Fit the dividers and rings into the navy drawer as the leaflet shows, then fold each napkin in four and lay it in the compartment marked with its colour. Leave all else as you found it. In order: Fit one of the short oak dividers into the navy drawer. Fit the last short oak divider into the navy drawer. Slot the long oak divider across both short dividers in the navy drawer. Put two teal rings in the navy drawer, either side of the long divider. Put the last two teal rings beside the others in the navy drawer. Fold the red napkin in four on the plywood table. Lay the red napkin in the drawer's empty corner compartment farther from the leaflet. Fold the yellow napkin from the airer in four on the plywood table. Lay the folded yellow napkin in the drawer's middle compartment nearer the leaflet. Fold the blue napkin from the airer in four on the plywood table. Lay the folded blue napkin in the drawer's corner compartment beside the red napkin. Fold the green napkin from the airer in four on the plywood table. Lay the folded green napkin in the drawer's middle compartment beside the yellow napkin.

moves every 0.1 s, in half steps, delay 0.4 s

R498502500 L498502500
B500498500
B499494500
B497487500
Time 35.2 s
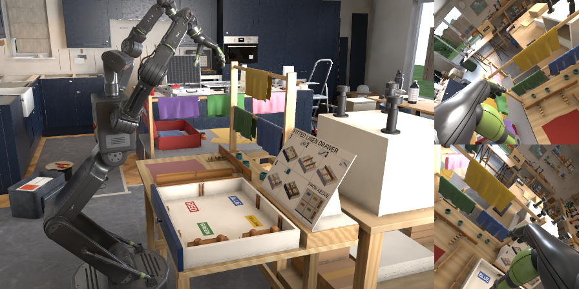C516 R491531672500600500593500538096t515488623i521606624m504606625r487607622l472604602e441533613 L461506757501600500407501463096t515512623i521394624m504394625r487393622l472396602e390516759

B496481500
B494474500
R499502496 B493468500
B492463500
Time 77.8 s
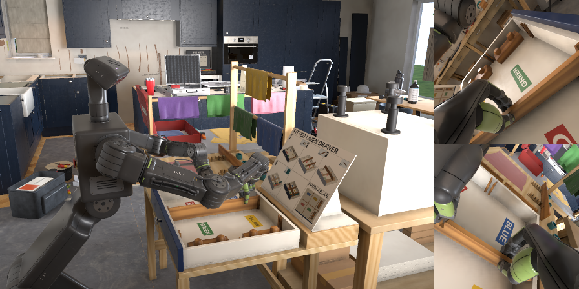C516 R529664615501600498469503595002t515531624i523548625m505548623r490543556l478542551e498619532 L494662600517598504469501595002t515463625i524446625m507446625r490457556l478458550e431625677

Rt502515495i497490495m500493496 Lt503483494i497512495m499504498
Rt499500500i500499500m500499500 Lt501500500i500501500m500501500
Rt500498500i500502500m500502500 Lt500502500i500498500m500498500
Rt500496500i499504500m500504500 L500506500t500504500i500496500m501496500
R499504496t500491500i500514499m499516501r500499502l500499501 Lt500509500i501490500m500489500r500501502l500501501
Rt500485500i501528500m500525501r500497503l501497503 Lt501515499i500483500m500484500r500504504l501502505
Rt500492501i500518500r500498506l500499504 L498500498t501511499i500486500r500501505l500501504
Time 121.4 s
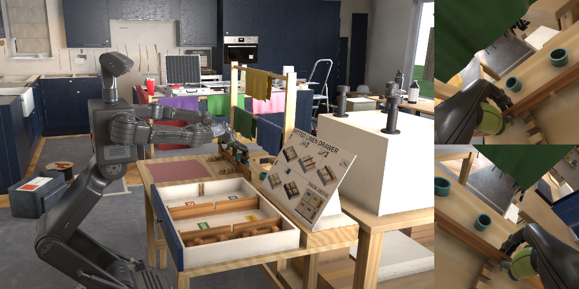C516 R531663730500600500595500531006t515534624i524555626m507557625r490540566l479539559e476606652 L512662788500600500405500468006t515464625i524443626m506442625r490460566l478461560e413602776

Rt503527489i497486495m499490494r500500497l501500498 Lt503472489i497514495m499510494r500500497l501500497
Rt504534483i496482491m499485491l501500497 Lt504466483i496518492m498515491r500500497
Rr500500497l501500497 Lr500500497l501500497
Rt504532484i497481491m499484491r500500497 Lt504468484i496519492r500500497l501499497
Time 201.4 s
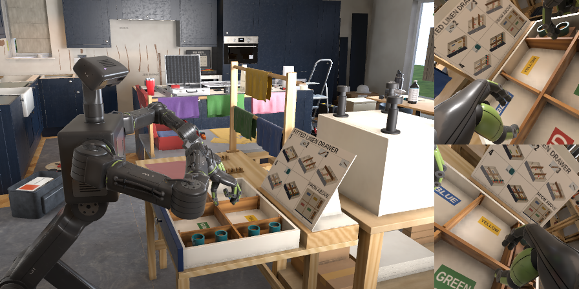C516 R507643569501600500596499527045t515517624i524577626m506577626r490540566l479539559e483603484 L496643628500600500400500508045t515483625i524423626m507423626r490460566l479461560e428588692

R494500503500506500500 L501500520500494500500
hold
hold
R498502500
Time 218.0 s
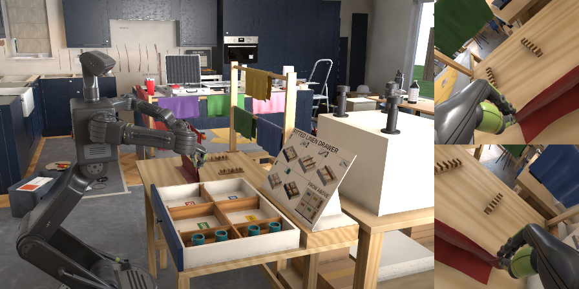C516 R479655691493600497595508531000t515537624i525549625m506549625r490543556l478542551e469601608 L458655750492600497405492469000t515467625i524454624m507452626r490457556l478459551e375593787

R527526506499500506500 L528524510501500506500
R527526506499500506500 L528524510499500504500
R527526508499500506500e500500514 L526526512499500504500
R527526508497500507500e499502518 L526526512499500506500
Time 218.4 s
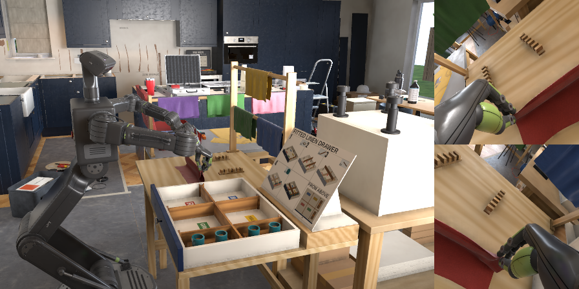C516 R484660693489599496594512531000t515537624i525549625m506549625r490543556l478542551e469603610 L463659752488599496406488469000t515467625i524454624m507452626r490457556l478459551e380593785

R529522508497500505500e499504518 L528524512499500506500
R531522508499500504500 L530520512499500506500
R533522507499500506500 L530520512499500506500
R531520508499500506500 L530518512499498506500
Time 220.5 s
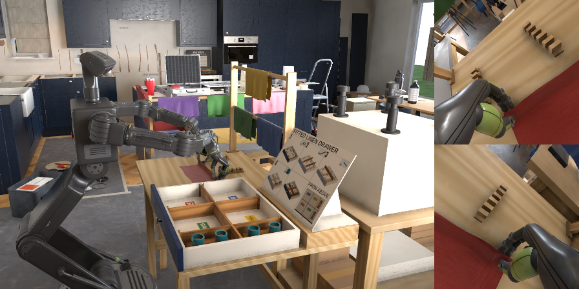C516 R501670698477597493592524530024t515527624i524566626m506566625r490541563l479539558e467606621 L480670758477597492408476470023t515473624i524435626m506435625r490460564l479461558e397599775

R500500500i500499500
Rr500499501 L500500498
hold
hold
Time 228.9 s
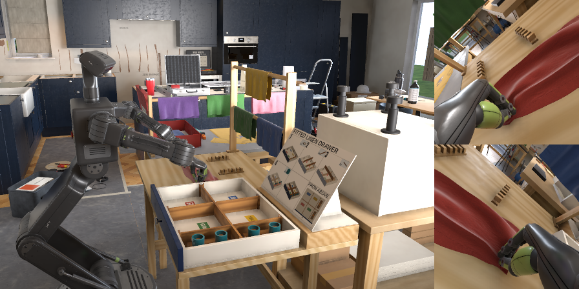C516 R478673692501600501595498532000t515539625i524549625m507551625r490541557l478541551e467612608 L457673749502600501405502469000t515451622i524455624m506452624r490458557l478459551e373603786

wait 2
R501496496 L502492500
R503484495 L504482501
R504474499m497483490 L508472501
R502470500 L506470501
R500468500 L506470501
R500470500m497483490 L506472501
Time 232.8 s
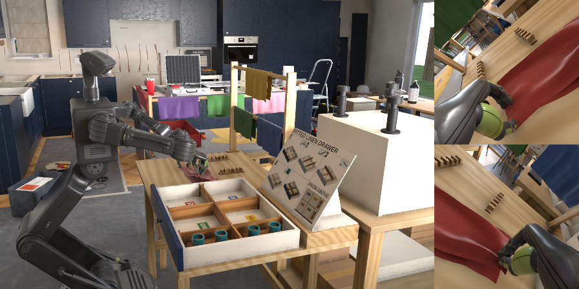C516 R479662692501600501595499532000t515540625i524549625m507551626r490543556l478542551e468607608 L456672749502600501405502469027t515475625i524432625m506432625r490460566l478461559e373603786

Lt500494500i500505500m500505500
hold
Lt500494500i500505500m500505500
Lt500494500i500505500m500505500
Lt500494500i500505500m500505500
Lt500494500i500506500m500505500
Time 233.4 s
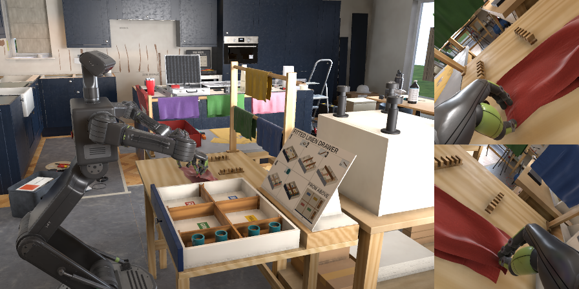C516 R479662692501600501595499532000t515540625i524549625m507551626r490543556l478542551e468607608 L456672749502600501405502469021t515471625i524436625m506435625r490460566l478461559e373603786

Lt500493500i500506500m500505500
Lt501493499i500506500m500505500
L498508500t501492499i499507500m500506500
Lt501491499i499507499m500506500
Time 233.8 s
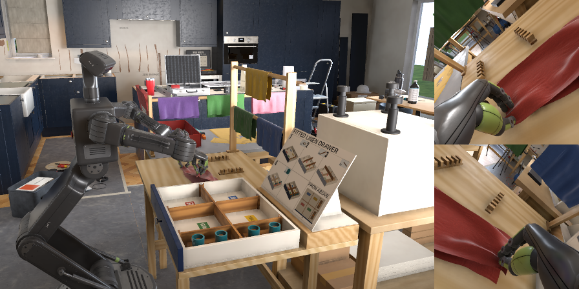C516 R479662692501600501595498532000t515540625i524549625m507551626r490543556l478542551e468607608 L456672748502600500405502469010t514467625i524441626m507441625r490460566l478461559e373603786

Li499508498m500506499
Lt500496499i500504499m500507499
Lt502485494i497510496m499508496r500500499l501500499
Lt503472488i495515494m498513493r500500497l501500497
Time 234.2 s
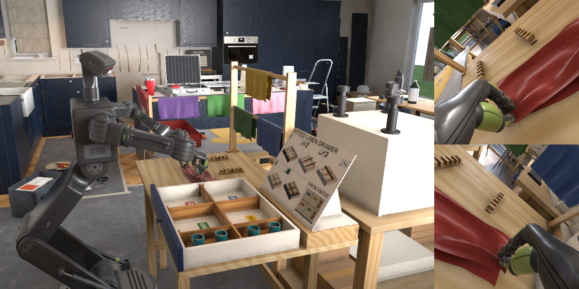C516 R479662692501600501595499532000t515541625i524548625m507551625r490543556l478542551e468607608 L456672749502600501405502469000t515461626i524447626m507447626r490460566l478461559e373603786

Lt505462481i494519491m497517489
Li494519491m497516490r500500497l500500497
Lr500500497l500500498
Lr500500497l500500498
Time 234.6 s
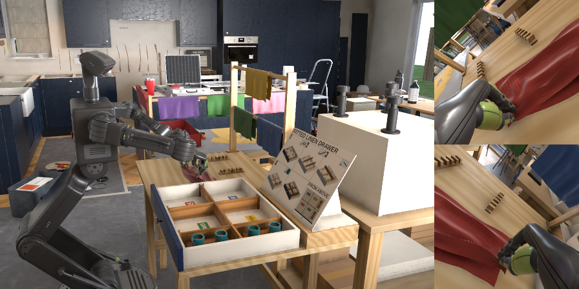C516 R479662692501600501595499532000t515541625i524548625m507551625r490543556l478542551e468607608 L456672749502600501405502469000t514461625i524449626m507450626r490460565l479461558e373603786

Lr500500497l501499498
Lr500500497l501499498
Ll500499498
Lr500499498l500500498
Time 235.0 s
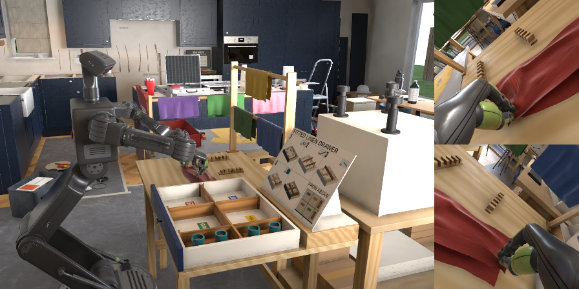C516 R479662692501600501595498532000t515541625i524548625m507551625r490543556l478542551e468607608 L456672748502600501405502469000t514459625i524450626m507450626r490460561l479460555e373603786

Ll500499498
Lr499499498
Lr499499499l500499499
hold
Lr500498499
hold
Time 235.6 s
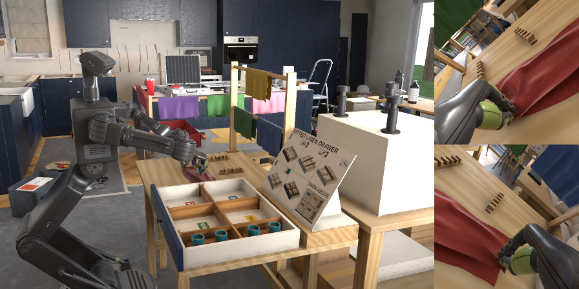C516 R479662692501600501595499532000t515541625i524548625m507551625r490543556l478542551e468607608 L456672748502600501405502469000t514459625i524450626m507450626r490459557l479459551e373603786

hold
L498496500
L502484502
L507474503
L506470501
L506470501
L506470501
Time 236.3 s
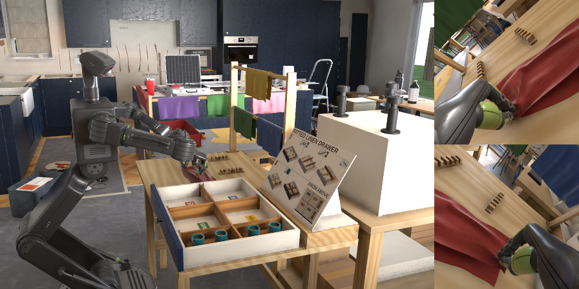C516 R479662692501600501595499532000t515541625i524548625m507551625r490543556l478542551e468607608 L456671749502600500405502469000t514459625i524450626m507450626r490457556l478458551e373602786

L504476501
L504482499
L502488500
hold
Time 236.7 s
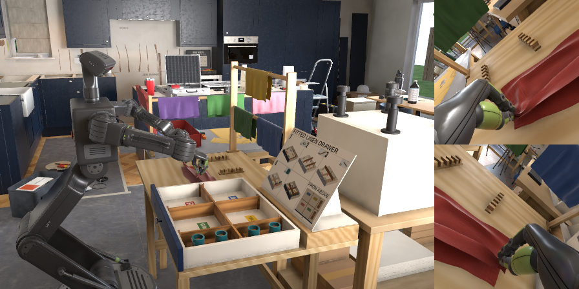C516 R479662692501600501595499532000t515541625i524548625m507551625r490543556l478542551e468607608 L458664749502600501405502469000t514459625i524450626m507450626r490457556l478458551e373600787

hold
hold
R504492499 L504494501
R510482503 L511482505
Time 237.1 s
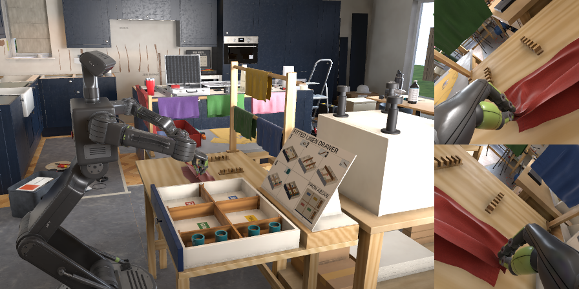C516 R479662692501600501595499532000t515541625i524548625m507551625r490543556l478542551e468607608 L459661750502600501405502469000t514459625i524450626m507450626r490457556l478458551e373599787

R519472503 L517472508e510480499
R521468505 L520466509
R523464507e505472507 L521464509
R521466507 L521464509
R521464507 L522464511
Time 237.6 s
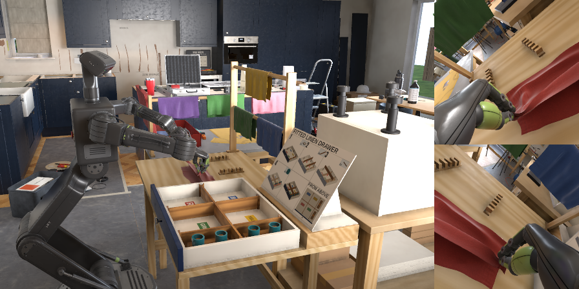C516 R482658692501600500595499532000t515541625i524548625m507551625r490543556l478542551e468605608 L461658751501600500405502469000t514459625i524450626m507450626r490457556l478458551e374597787

R521464505 L522464511
R523464505 L522464511
R523468507 L523466509
R525474508 L525474508
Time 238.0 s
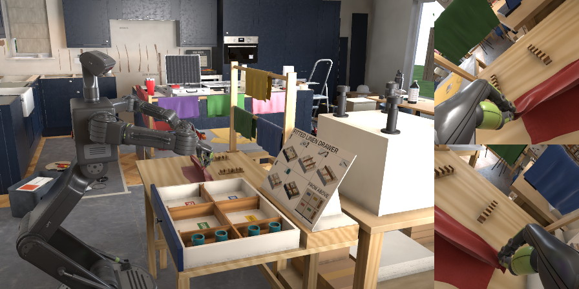C516 R487650694501600501595499532000t515541625i524548625m507551625r490543556l478542551e469600609 L466650753501600501405502469000t514459625i524450626m507450626r490457556l478458551e377593786

R527482508 L528480512
R531492508 L530492514
R536500509 L534500513
R538508511 L538508513e525498488
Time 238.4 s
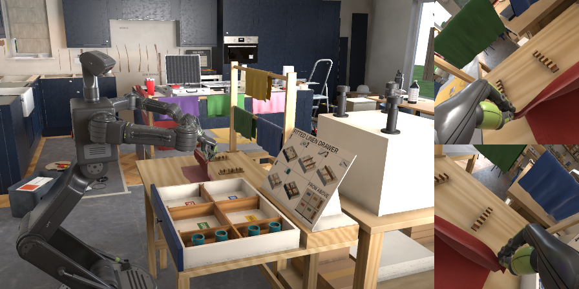C516 R493643696501600500595499532000t515541625i524548625m507551625r490543556l478542551e470597610 L472643756501600500405501469000t514459625i524450626m507450626r490457556l478458551e380590785

R538510511 L538510513e528498486
R529510508 L530508510
R523508505 L521508507
R517506504 L517506506
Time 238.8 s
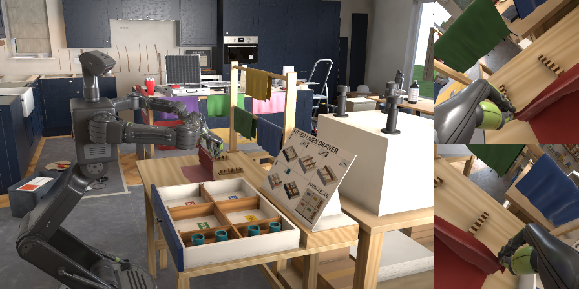C516 R500643698501600500595499532000t515541625i524548625m507551625r490543556l478542551e470596613 L479643758501600500405501469000t514459625i524450626m507450626r490457556l478458551e385590783

R515504504 L515506506
R508504503 L508504503
hold
hold
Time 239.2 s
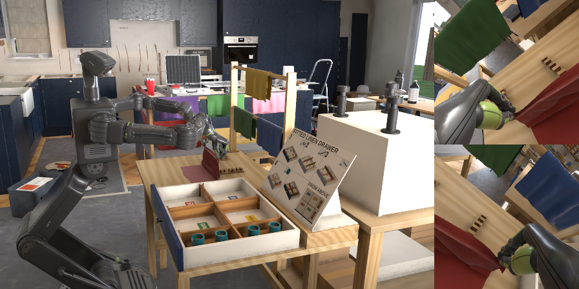C516 R505644700501600501595499532000t515541625i524548625m507551625r490543556l478542551e470597615 L484644760501600500405501469000t514459625i524450626m507450626r490457556l478458551e389591781

hold
hold
hold
hold
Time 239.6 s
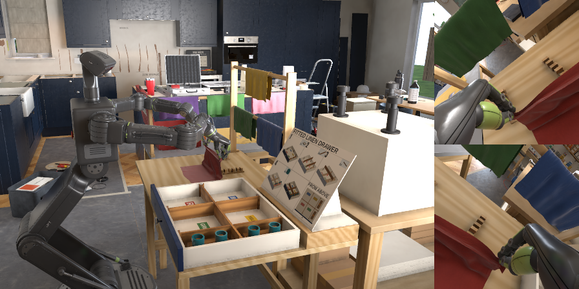C516 R507645701501600501595499532000t515541625i524548625m507551625r490543556l478542551e469597616 L486644761501600500405501469000t514459625i524450626m507450626r490457556l478458551e390591780

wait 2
R500508498500500498500e500498500 L500508500500500498500
R500516498 L500516498502500498500
R495520497501500496500 L495520495501500496500
R489520493501500496500 L489518492501500496500
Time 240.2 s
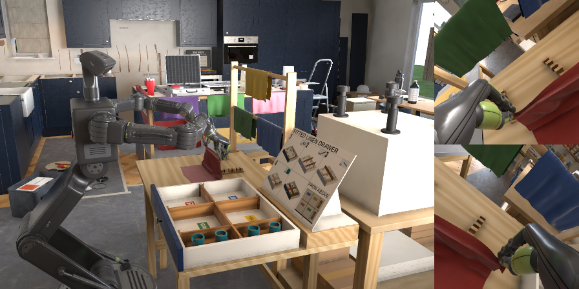C516 R507645701501600501595498532000t515541625i524548625m507551625r490543556l478542551e469597616 L486645761501600500405501469000t514459625i524450626m507450626r490457556l478458551e390591780

R479516491503500493500 L477516491503500493500
R472512490503500492500 L470512490503500492500
R468512488503500492500 L466512489503500492500
R468514488503500492500e500506484 L466514489503500492500
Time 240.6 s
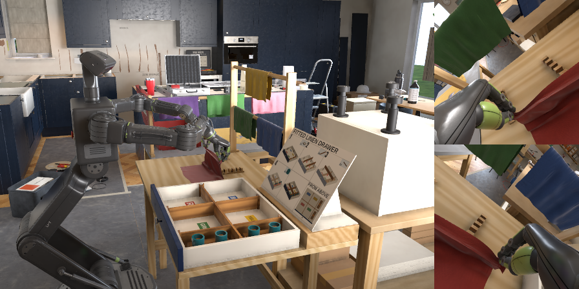C516 R506648700504600501595496532000t515541625i524548625m507551625r490543556l478542551e469599615 L485648760504600501405504469000t514459625i524450626m507450626r490457556l478458551e389593781

R468518488503500492500e500504486 L468518488503500492500
R470518488501500492500 L470520488501500494500
R470520490501500492500 L470522490501500494500e475508510
R470522490503500493500 L470522490503500493500e479510507
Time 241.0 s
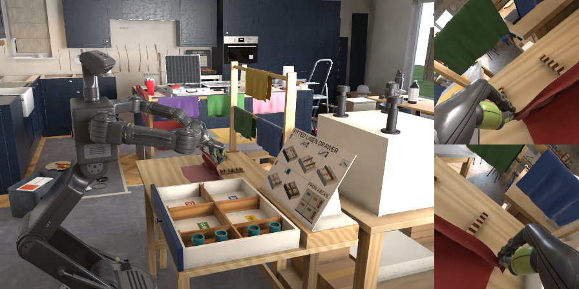C516 R500651698510599504594490531000t515541625i524548625m507551625r490543556l478542551e469601611 L479650758510599504406511469000t514459625i524450626m507450625r490457556l478458551e382595784

R470524490503500493500 L470524490503500493500e477512507
R470524488501500494500 L470524488503500493500e477514507
R470524490501500494500 L470524490503500492500e479514505
R472528490501500494500 L470526490501500494500
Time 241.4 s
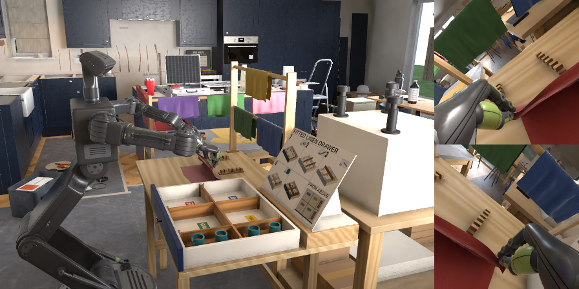C516 R494655696516599505594484531000t515541625i524548625m507551625r490543556l478542551e469603609 L473654756516599505406516469000t514459625i524450626m507450625r490457556l478458551e377598786

R475526492503500492500 L475526492501500494500
R475528492503500493500 L475528492501500494500
R477528491501500494500 L475528492503500493500
R477528491501500494500 L477528491
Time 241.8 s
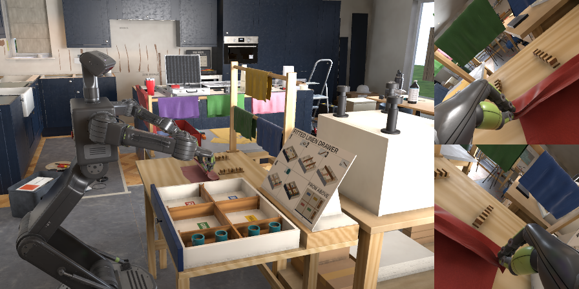C516 R488660694520598507593479531000t515541625i524548625m507550625r490543556l478542551e468607608 L467659754521598507407522469000t514459625i524450626m507450625r490457556l478458551e373601787

R481526493 L481526493502500498500
R485522494 L485522494
R487518496 L487518496500502498500
R489518495502500498500 L490516497
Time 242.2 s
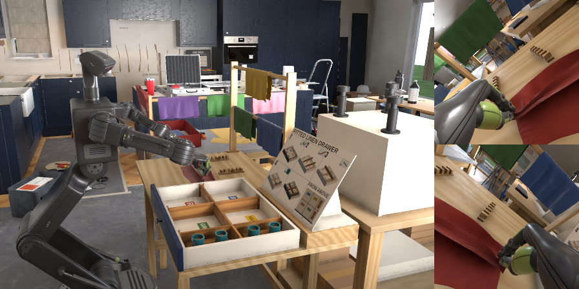C516 R483666693525596508591473530000t515541625i524548625m507550625r490543556l478542551e467612607 L462666752525597508409526469000t514459625i524450626m507450625r490457556l478458551e369605787

R493512497
L498504498
hold
hold
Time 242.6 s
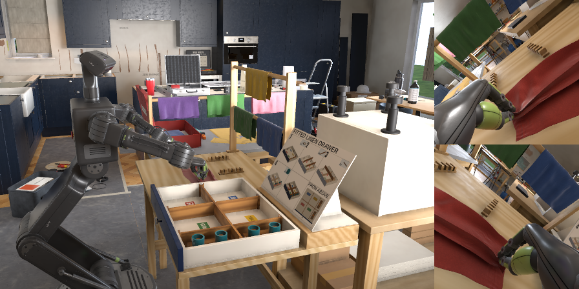C516 R481670692526596509591472530000t515541625i524548625m507550625r490543556l478542551e466615607 L460669752526596508409527470000t514459625i524450626m507450625r490457556l478458551e367607787

R495496497496500513500 L496498499497498510500
R491492495491500523500e508476501 L493492497493498523500
R489492495490500528500 L492490497492500527500
R487494496492500527500 L491492495492502527500
R487494496492500527500 L491494495492500525500
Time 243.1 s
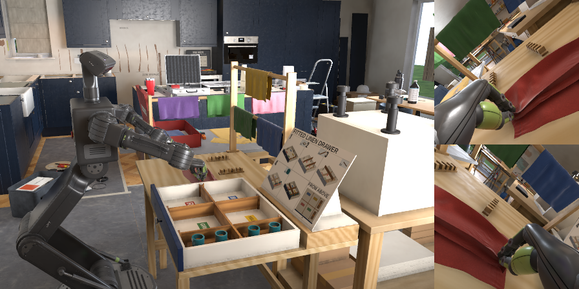C516 R480670692523597508592476531000t515541625i524548625m507550625r490543556l478542551e466615607 L459669752523597507408524469000t514459625i524450626m507450625r490457556l478458551e368607787

R489498495493500523500 L491496495491500523500e520478497
R492502497495500519500 L492502497493500519500e518478497
R493504497494500515500 L494504499496500517500e514488498
R496506499495500511500 L495506497497500510500
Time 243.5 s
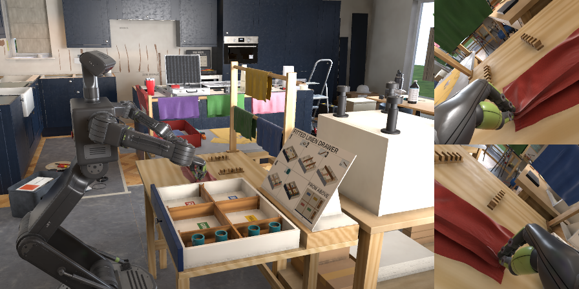C516 R477668691503600501595497531000t515541625i524548625m507551625r490543556l478542551e467611607 L457668751503600501405504469000t514459625i524450626m507450625r490457556l478458551e371602787

R496508499 L496508499499500504500
R500512498500500500500 L498512500500500500500
R502514500501500496500 L502512502501500496500
R506514501503500492500 L504514501503500492500
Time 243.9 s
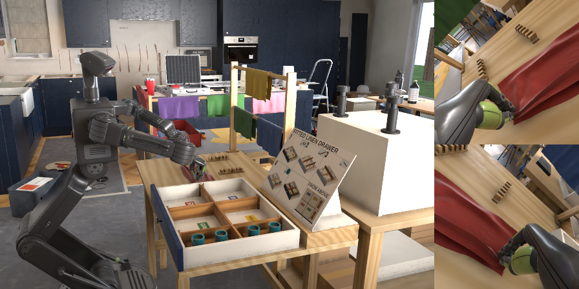C516 R476669690491600497595509531000t515541624i524548625m507551625r490543556l478542551e467610608 L455668750491600497405491469000t514458625i524450626m507450625r490457556l478458551e374599787

R506512501505500489500 L504512501503500492500
L502508500503500493500
hold
hold
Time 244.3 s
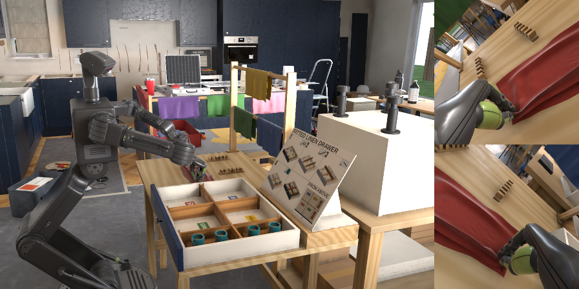C516 R476671690494600498595507531000t515541624i524548625m507550625r490543556l478542551e467612608 L456671751494600498405494469000t514458625i524450626m507450625r490457556l478458551e374601786

hold
R500508498501500494500t504530485i496487494m498486492r500500501l500500501 L500506498501500494500t505469484i495515493m498513491r500500501l500500501
R500510498503500490500t501512494i499500499m499500497r499500503 L500510498503500490500t502488494i499501498m499500497r500501502l501501504
R500510498503500492500t500489500i502514501m500514500r499499506l500499504 L500508500t501510499i500486500m500485500r500501505l501502507
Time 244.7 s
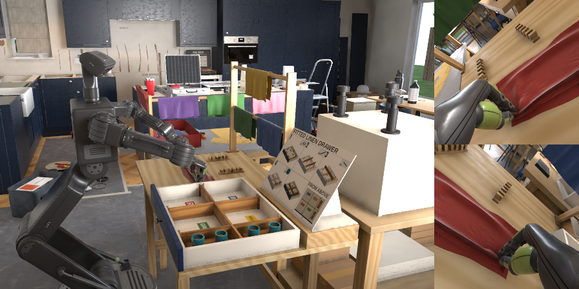C516 R477672691496600499595504532000t515541624i524548625m507550625r490543556l478542551e467612608 L456671751497600499405497468000t514459625i524450626m507450625r490457556l478458551e374602786

R504510499t501482500i503520500m500519500r500498506l501498505 L502506502502500498500t501519500i498479500m500481500r500502505l500501504
R504506501t501478501i501518500m500518500 L506504501t501522501i498483500m500482501
R504502501t500481500i500511499m500509500r500499502 L506502501t500516501i499486500m500491501r500500502l500500502
Rt500486500i500504500m500502500r500500502l500500502 L504502501t500511500i499492499m500498500r500500502
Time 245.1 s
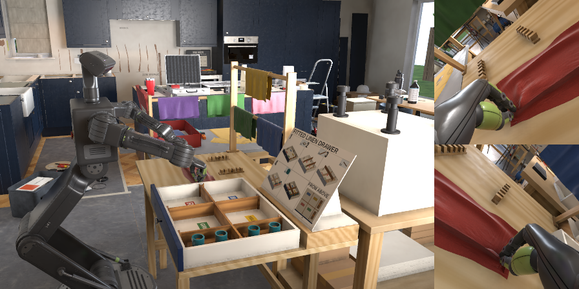C516 R477672691501600501595498531000t514542623i523553626m506555625r490543559l478541553e466613607 L457672751501600500405501468000t515458623i525447625m506445624r490458559l479460555e373603786

R504502499r500500502 L504502499i500498500r500500502
R504502501t500499500m500501500r500499503l501499503 L504502499i500502501m500501500r500500502l500500501
R504502501t500510500i500498500m500499500r500499501l501499501e503492504 L504502499t500494500i500500501m500502500r500501502l500501501
R502502502t501520498i500494499m500495499r500500498l501500499 L502502500t501483498i500503500m500505499r500501500l500500499
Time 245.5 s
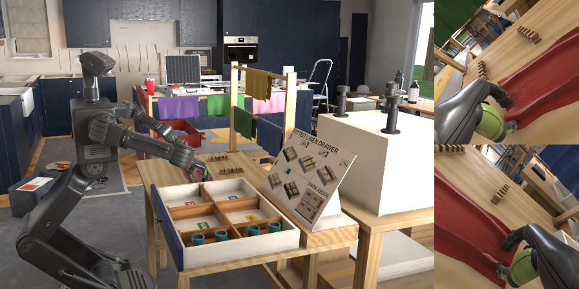C516 R478673691502600501595498531036t515520623i523571625m506571625r490541563l478540557e466613607 L458672751501600501405502468036t515479624i523427625m506429625r490459563l479460558e373603786

R504500499t502528494i499489497m500490497r500500497l501500497 L502500500t502474495i500507498m500509497r500500497l501500497
R502496500t502522494i499490497m500490497r500500497 L500496500t502478494i500508498m500509497
R500486498t499488503i501505501m500505502r500500502l500500502 L500486500t500491498m500505499r500500497l501499498
R498476498m500508503r500500502l500500502 L500476500t499502502i500501501m500501501r500500497l500500498
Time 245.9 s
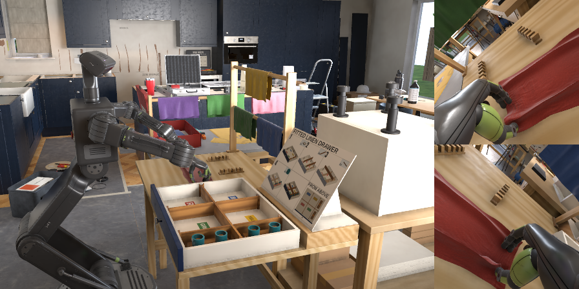C516 R479673691502600501595498531028t515526623i523569625m506569625r490540565l479539559e467612608 L459672751502600501405502468030t515475624i523428625m506432625r490460565l478461559e374603786

R498468498r500500502 L500468498t499507504i500499501m500498502l500500498
R498462500r500500501l500500501 L498462498t499506503r500500497l500500498e497476505
R498458500t500498500r500500501 L498456498m500500501r500499498l500499498e499470504
R498458498 L500460500t500503501r499499499l500499499e497476505
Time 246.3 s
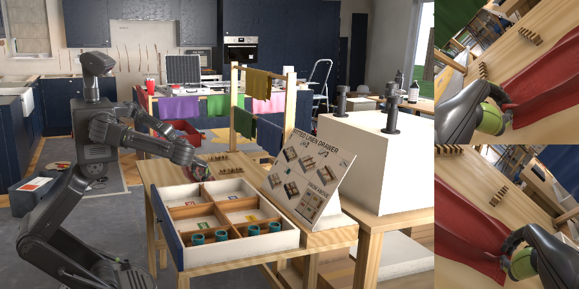C516 R480669691502600501595498531027t515527624i524569625m506569625r490540565l479539558e467611608 L459669752502600501405502468007t516459621i523435624m506439623r490460560l479460555e374602786

R500466498 L500468498t499512501i501497501m500494501r500500507l500501505
R500480500 L500480498t500513501i501495501m500491501r500501507
R498494500
Lr500500502l500500502
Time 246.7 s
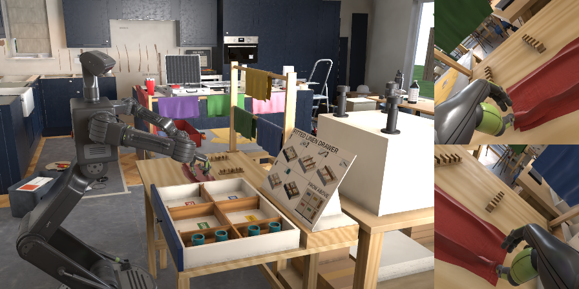C516 R480661691502600501595498532031t515524624i524570625m506570625r490540566l479539559e468607607 L459661752502600501405502468012t515464623i523435625m506438625r490459558l478459553e373597787

hold
hold
hold
Lt499504501i499495501m500504498
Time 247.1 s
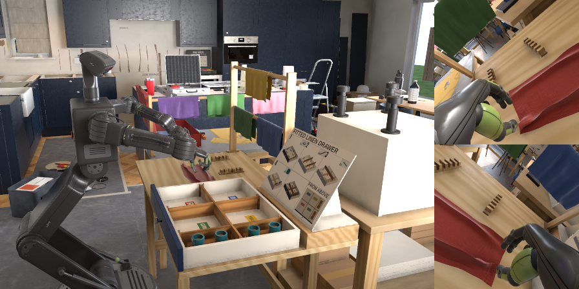C516 R480659691502600501595498531031t515524624i524570625m506570625r490540566l479539559e468606607 L459658752501600501405502468031t515476624i524430626m506430626r490460565l478461559e373596787

Lt499515502i497483502m499517486
Lt500526501i496473500m499524469
Lt501529498i494474498m500521456
Lt501522496i494482496m501510468
hold
Lt500505499m500500494
